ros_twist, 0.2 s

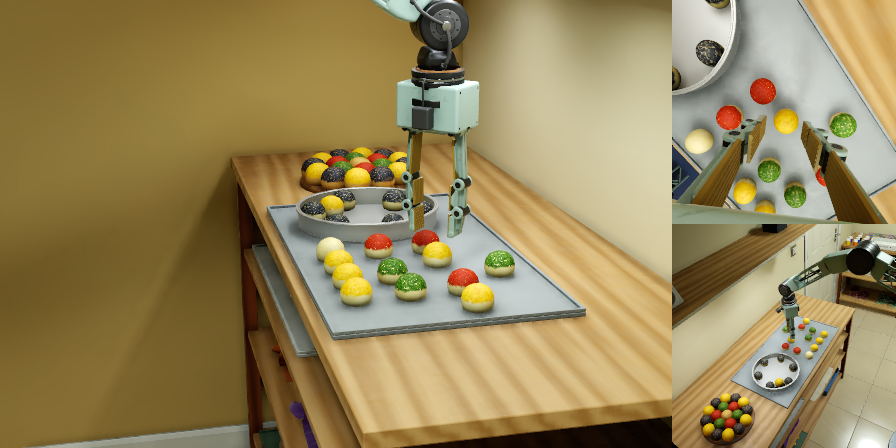R 1034 -21 93, -1 1 -100, 71 -71 -2, 63. Base. Camera 521 -1829 630, 18 94 -28, 98 -19 -2

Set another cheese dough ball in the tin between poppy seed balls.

twist: {linear: {x: 0.007, y: -0.012, z: -0.003}, angular: {x: 0.00, y: 0.00, z: 0.00}}
gripper: {position: 0.063}
cmd_vel: {linear: {x: 0.000, y: 0.000}, angular: {z: 0.00}}
